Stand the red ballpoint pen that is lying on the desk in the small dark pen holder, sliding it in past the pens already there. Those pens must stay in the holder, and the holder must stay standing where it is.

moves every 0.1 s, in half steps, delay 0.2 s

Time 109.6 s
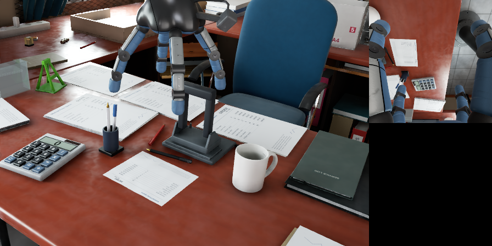C528 R497558395500600500402500481150t500414647i586500647m500586647r414500647e409512377

hold
R499498513500504500500t500506500i494500500m500494500r506500500
R496496531502512501500t500512500i489500500m500489500r511500500
R491492559504520502500t500511500i489500500m500489500r511500500
R485488583504530500500t500509499i490500499m500490499r510500499
R481488607506534500500t500506500i489500500m500489500r511500500
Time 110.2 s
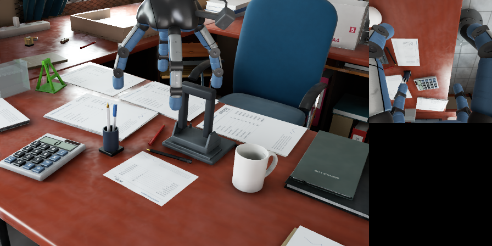C528 R496558400500600501401500488135t500425647i576500647m500576647r424500647e409514379

R479488619506538500500t500505500i489500500m500489500r511500500
R476492624506538500500t500505500i488500500m500488500r512500500
R473496627506540500500t500507500i489500500m500489500r511500500
R472504629508540501500t500508500i489500500m500489500r511500500
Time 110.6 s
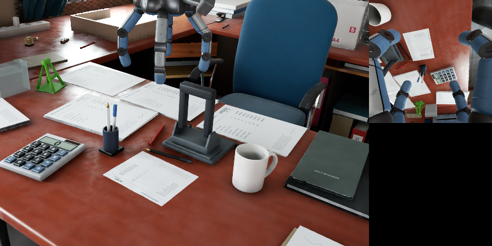C528 R493555420501600504401500511115t500432647i563500647m500563647r437500647e411519385

R471512627508540501500t500508500i488500500m500488500r512500500
R471522622513538499500t500508500i488500500m500488500r512500500
R473528617518538494500t500509500i488500500m500488500r512500500
R474540615522536494500t500509500i488500500m500488500r512500500
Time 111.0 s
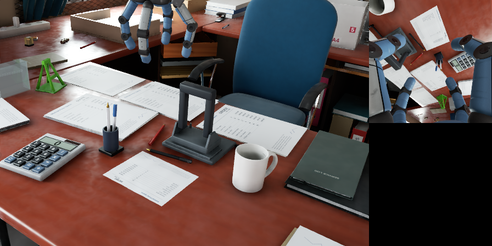C528 R488557444502600509406499535092t500441647i550500647m500550647r450500647e415527391

R475552613522538494500t500510500i488500500m500488500r512500500
R477566607520536498500t500512500i488500500m500488500r512500500
R480576600517536501500t500512500i494500500m500494500r506500500
R486590590512534503500t500512500i495500500m500495500r505500500
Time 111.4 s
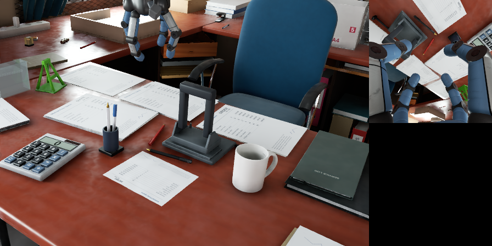C528 R484566465509598520417496556067t500453647i536500647m500536647r464500647e411532397

R488600580509534504500t500506499i498500499m500498499r502500499
R492610570507532505500t500507498i487500496m500487496r513500496
R496616561503530508500t500503500i499500500m500499500r501500500
R501620550500528506500t500503501
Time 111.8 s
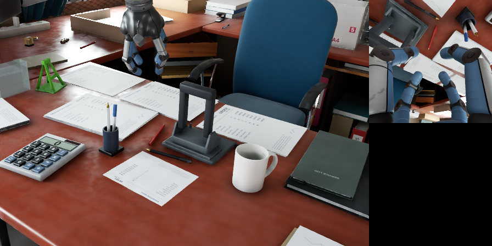C528 R482584481512596524431491572049t500465646i530500646m500530646r470500646e410542403

R505624539497526507500t500499501i502500501m500502501r498500501
R506626533497524507500t500508497i489500496m500489496r511500496
R509628525497522507500t500502500i501500500m500501500r499500500
R508620518496516505500i504500501m500504501r496500501
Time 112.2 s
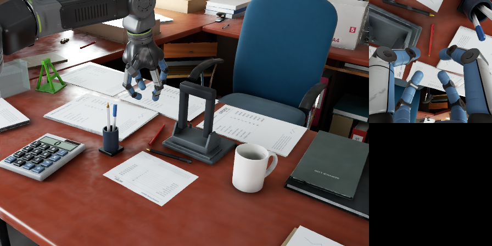C528 R482606489511597520445489583044t500468646i527500646m500527646r473500646e416555407

R508608512497508503500
R508588508497502503500
R506570502
R504544502497500501500
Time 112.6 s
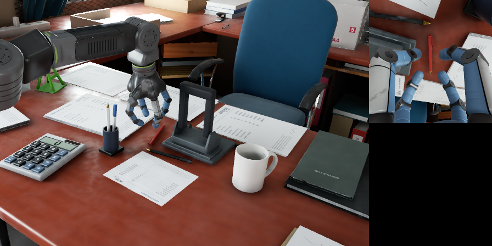C528 R484627491510598517451490587046t500469647i531500646m500531646r469500646e421566409

R502522501
hold
hold
hold
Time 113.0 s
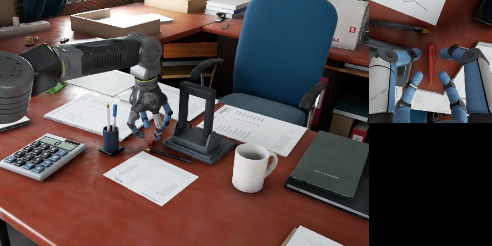C528 R484633491509598516452490587046t500469647i531500646m500531647r469500647e423570408

Rt500503500i497500500m500497500r503500500
R500504500t500505500i495500500m500495500r505500500
R500510500t500505500
R500514500t500505500i495500500m500495500r505500500
R501514498502498501500t500501499i498500499m500498499r502500499
R501514498t500508497i489500496m500489496r511500496
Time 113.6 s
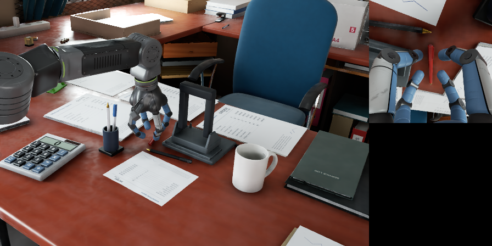C528 R484634491509598516451490587037t500474647i527500647m500527647r473500647e423571409

R501514498t500502500i498500500m500498500r502500500
R501512498t500505499i493500498m500493498r507500498
R502512496t500510495i485500493m500485493r515500493
R501512498t500498501i502500501m500502501r498500501
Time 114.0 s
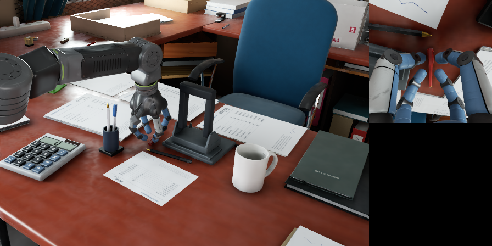C528 R484636491509598517451489586026t500479645i521500645m500521645r479500645e422571409

R501510498i506500503m500506503r494500503
R500510500
R500508500
R500508500
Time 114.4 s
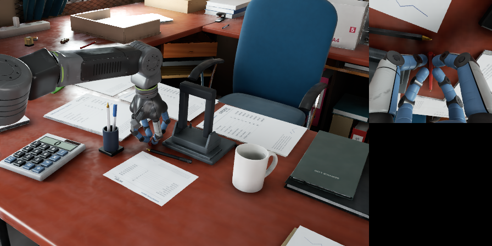C528 R485638491509598517451489586025t500478646i520500645m500520645r480500645e421571409

R500500500
Ri502500501
hold
Ri502500501
Ri503500501
hold
Rt500503500i499500501m500498500r502500500
R500504500t500505500i496500500m500496500r504500500
Rm500495500r505500500
R500508500t500505500i495500500m500495500r505500500
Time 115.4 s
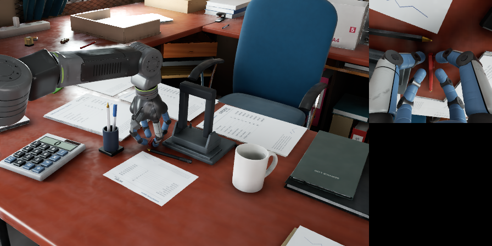C528 R484638491509598517451489586028t500478647i522500647m500522646r478500646e421572409

R502508501t500505500i496500500m500495500r505500500
Ri496500500m500495500r505500500
Rt500504500i496500500m500495500r505500500
Rt500504501m500495500r505500500
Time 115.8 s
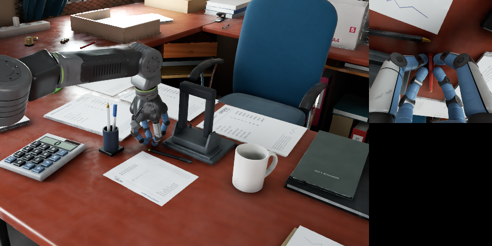C528 R485639491509598517451490586015t500485646i516500646m500516647r484500647e422572409

Rt500499501i502499501m500495500r505500500
Rt500498500m500497500r505500500
Rt500502499i497499499m500496498r503500498
Rt500507497i491499496m500491495r508501495
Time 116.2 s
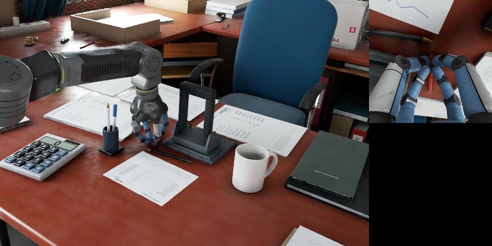C528 R485639491509598517451490586009t500487647i515501646m500513648r488500647e422572409

Rt500512495i485500493m499486492r513501492
Rt500511494i485499492m499484491r515501491
R497504501t500510495
R498496504i487497493r514502491
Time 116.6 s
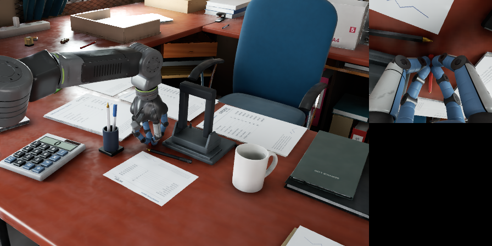C528 R485639491509598517451490586005t500490646i512502645m501511647r490499646e422572409

R498486506t500508496m498484491r514503492
R496468509501500498500
R494446515504500495500t500506497i493496496m497490494r509504495
R486420522505496489500
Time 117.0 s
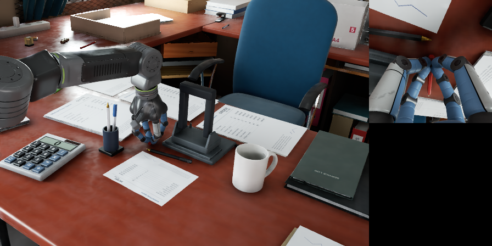C528 R485638491509598517451490586004t500490646i511502645m501511646r490498646e422572409

R482402523503490482500
R474394522498484473500i492496496r509505495
R470398516494478467500
R468410510491476464500
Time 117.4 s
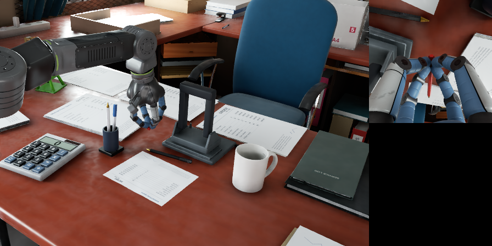C528 R482623495516597519447492584005t500490646i512502645m501511646r490498646e416564410

R467422506487474464500
R465432501484474465500i492495496m496489494
R466440499482474464500
R465446496482476466500
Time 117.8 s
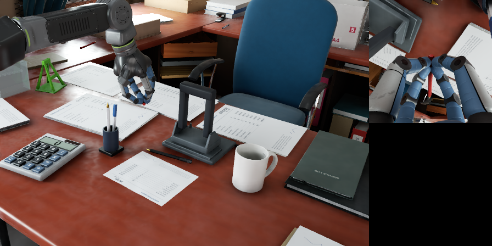C528 R477607497534593517434510575005t500490646i512502645m501511646r490499646e404559411

R466450494479476467500
R467456491476478468500i492494496m495489494r509506495
R465460490474478470500
R466466488471480471500
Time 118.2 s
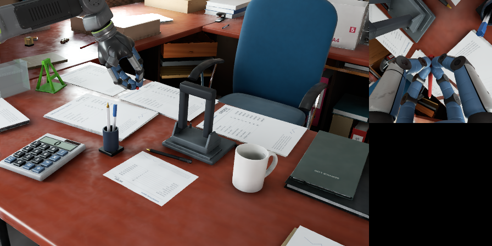C528 R471597496550585513428533561005t500490646i512502645m501511646r490499646e392557410

R466468488469480470500
R469472487468482472500
R469476485467484471500
R469478485466484473500
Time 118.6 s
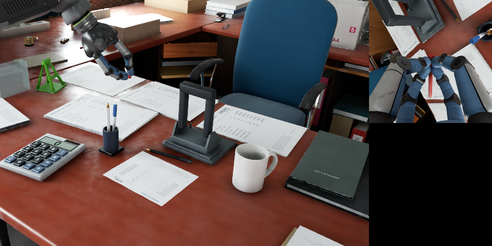C528 R465590494565576505430557543005t500490646i512501645m501511646r490499646e383559410

R468480484466486473500
R470482483466488473500t501506497m494489494r509507495
R470484483463490474500e472536499
R472486484463490474500e478544502
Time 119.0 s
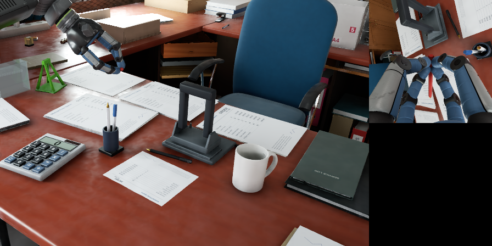C528 R460585491576564497438575522005t500490646i512501645m501511646r490499646e377563409

R472488484462492476500e482550501
R475492483461494475500
R476494484461496475500
R476494484461498475500e497546503
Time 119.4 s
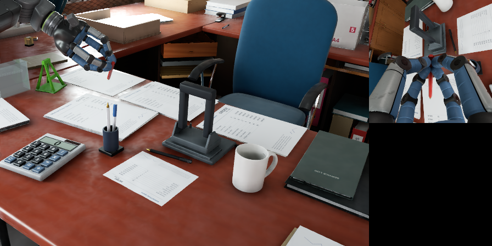C528 R455582487586550489450587499005t500490646i512501645m501511646r490499646e373571410

R479496483462500478500e503552503
R481498483460502477500e509552504
R484500482460504477500t501507497i492493496m493489494e510544502
R485502485460506477500
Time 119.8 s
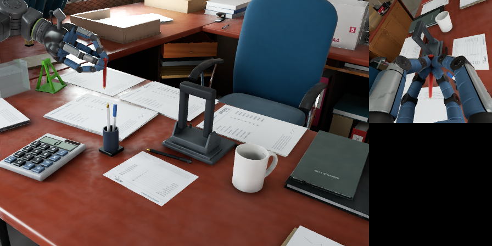C528 R451581484592532479463590476005t500490646i512501645m501511646r490499646e372580410

R487504484462504478500
R491506485464496478500
R495508487466488477500
R498506488468484478500
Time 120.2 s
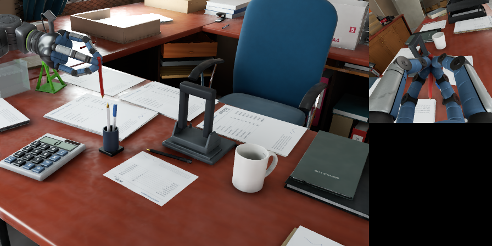C528 R448581481595513471475586455005t500490646i512501646m501511646r490499646e372588409

R500506489471484481500
R503506493478486486500
R504506495485490489500
R505506498492494494500
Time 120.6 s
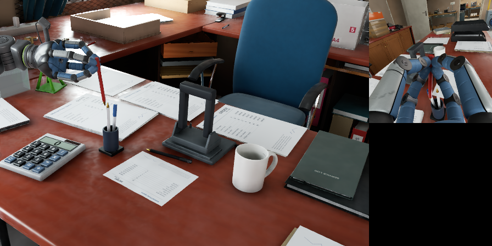C528 R448581479598496480490577437005t500490646i512501646m501511646r490499646e363599404

hold
hold
Rt501507496
hold
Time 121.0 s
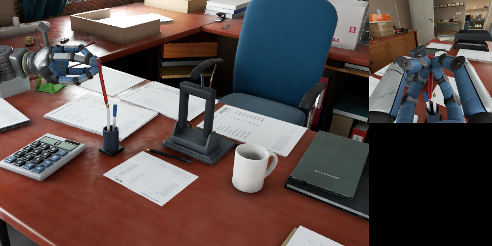C528 R449582479598491484495573432005t500490646i512501646m501511646r490499646e361602402

R500502500
R501512498
R504528500500500504500
R509546499501500509500
R512558498499500513500
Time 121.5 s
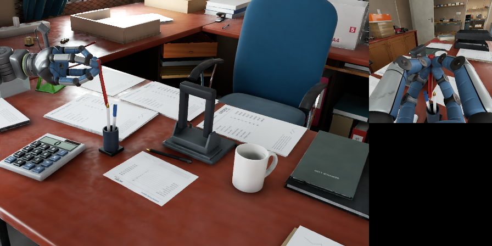C528 R449584479598492484495573432005t500490646i512501646m501511646r490499646e361603402

R512558498500500511500
R507552499
R504542502
R502536501
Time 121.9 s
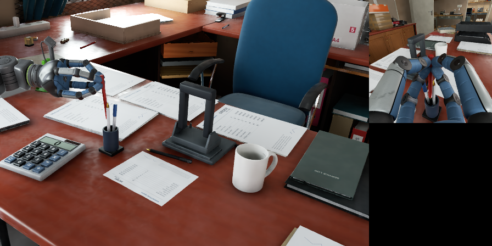C528 R451594479599498484490573432005t500490646i512501646m501511646r490499646e362605402

R501530503
R499530502
R498530504
R501530503t501507496
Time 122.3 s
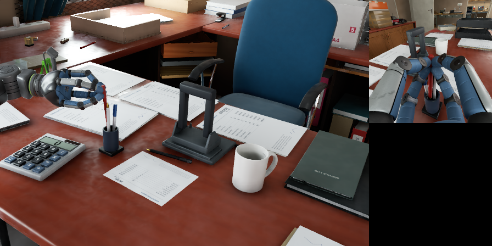C528 R451601479599498484490573432005t500490646i512501646m501511646r490499646e363607401

R501530503t501507496
R502530501t501507496
R502532501t501507496
R504536502t501507496
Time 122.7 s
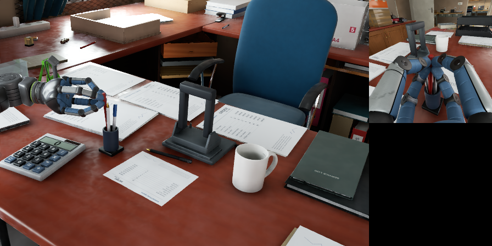C528 R451606479599498484490573432005t500490646i512501646m501511646r490499646e364609401

R504536502t501507496
R502530501t501507496
R500518500t501507496
Rt501507496
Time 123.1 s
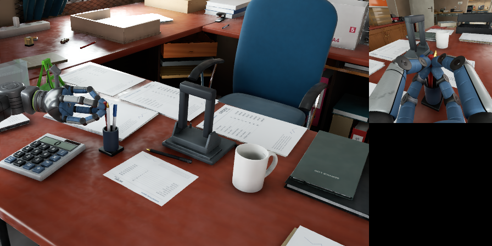C528 R452612479599498484490573432005t500490646i512501646m501511646r490499646e366611401

R500502500t501507496
Rt501507496
Rt501507496
Rt501507496
Rt501505497i494497497m497492496r507503496
Rt500502499i498498499m498497499r502502499
R500502500t500499500i501500500m500501500r499500500
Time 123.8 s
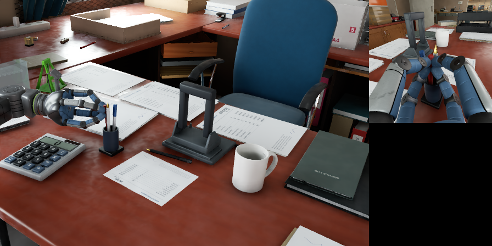C528 R452613479599498484490573432005t500490646i512501646m501511646r490499646e366611401

Rt500499500i502500500m500502500r498500500
R499502502t500498500i502500500m500502500r498500500
R497500501t500498500i503500500m500503500r497500500
R493496501t500494500i506499500m500506500r493500500
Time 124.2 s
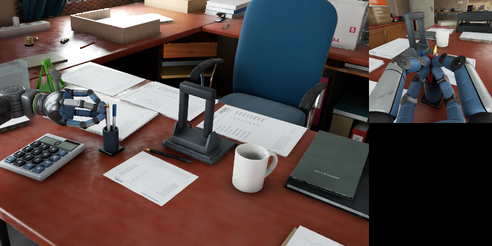C528 R452614479599498484490573432008t500488646i513501646m501512646r489499646e367611401

R480494502t500489500i512499500m499511500r488501500
R465490505t500484500i516499501m499516500r483501500
R449480509t500482500i519499501m499519500r481501500
R440466510t500485501i516499501m499516501r484501501
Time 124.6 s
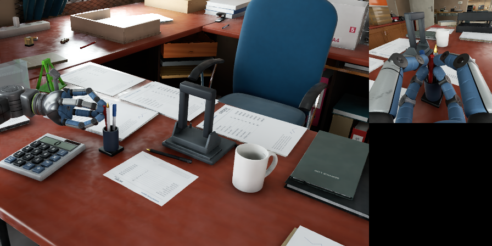C528 R450613480599498484490573432023t500480646i521501645m501519646r481499646e366611401

R435448510i509500500m499511500
R438434509i504500500m500505500
R447432508t500498500
R460438507
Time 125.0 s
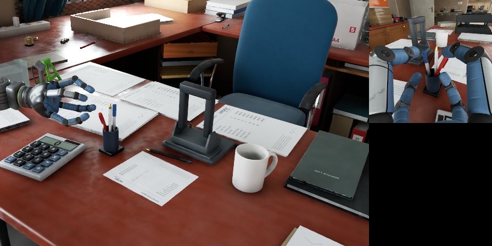C528 R439606482599498484490573432058t500463647i537500647m500537647r464500647e362606401

R474450504r499500500
R482462501
R489478500
R496490500
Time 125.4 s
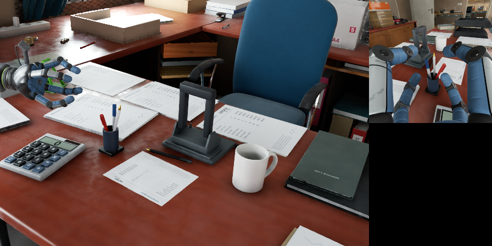C528 R432595483599498484490573432060t500462647i538500646m500538647r462500647e360601402

hold
hold
hold
hold
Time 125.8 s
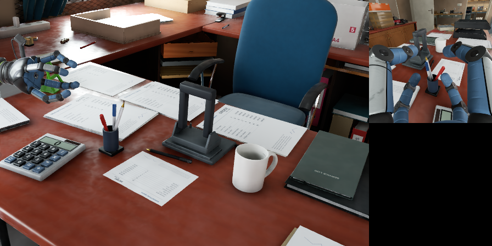C528 R431593483599498484490573432060t500462647i538500646m500538647r462500647e360600402

hold
hold
hold
hold
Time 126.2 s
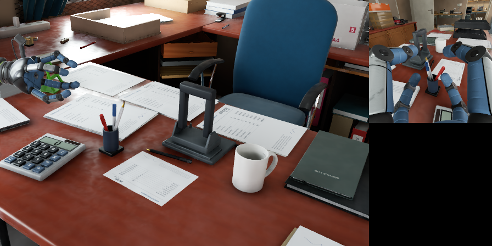C528 R431593483599498484490573432060t500462647i538500646m500538647r462500647e360600402

hold
hold
hold
hold
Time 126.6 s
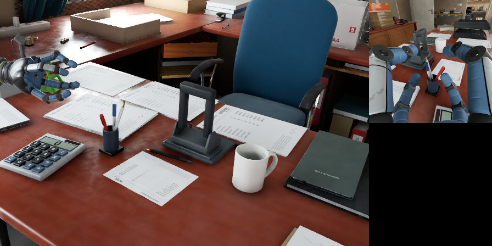C528 R431593483599498484490573432060t500462647i538500646m500538647r462500647e360600402

done
